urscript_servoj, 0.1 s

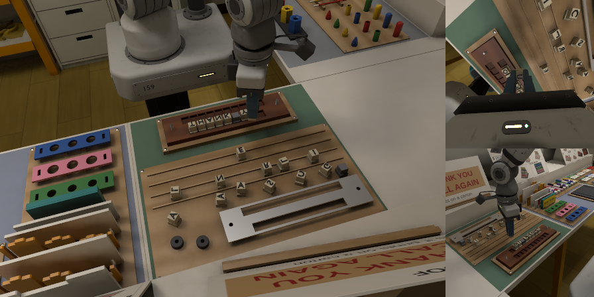R joints -23 15 126 -1 39 -42, 435 155 875, 1 0 -100, 91 -42 1, 14. Torso joints 415. Camera 922 -12 1349, -64 13 -75, 27 96 -6
servoj([-0.3949, 0.2644, 2.1930, -0.0103, 0.6792, -0.7327])
rq_move(223)
set_torso([0.415])

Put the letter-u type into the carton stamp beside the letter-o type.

servoj([-0.4647, 0.2496, 2.2321, -0.0016, 0.6622, -0.9720])
rq_move(255)
